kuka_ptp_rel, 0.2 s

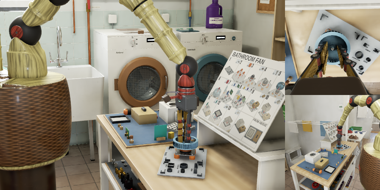R joints 56 44 29 69 0 38 -37, 414 -562 77, 0 0 -100, -33 -95 0, 26. Torso joints 396. Base. Camera -640 -1631 616, 60 76 -24, 78 -62 0

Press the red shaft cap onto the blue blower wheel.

PTP_REL {A1 -0.53, A2 -2.06, A3 -0.20, A4 1.27, A5 -0.05, A6 1.19, A7 1.07}
